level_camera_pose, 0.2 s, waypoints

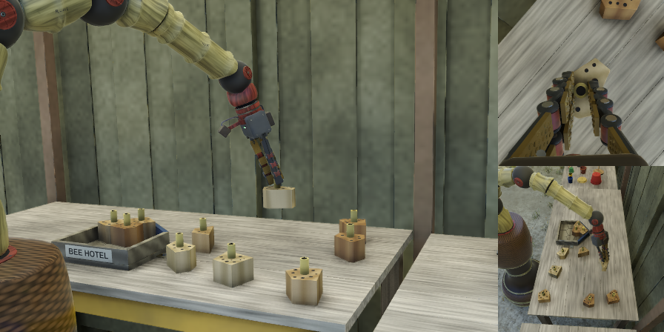R 61 244 1466, 34 93 12, 31 1 -95, 16. Camera 416, 0 15 99, 100 3 0
R515561617534593512531501405016

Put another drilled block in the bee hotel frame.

R490558609533594511531500405000
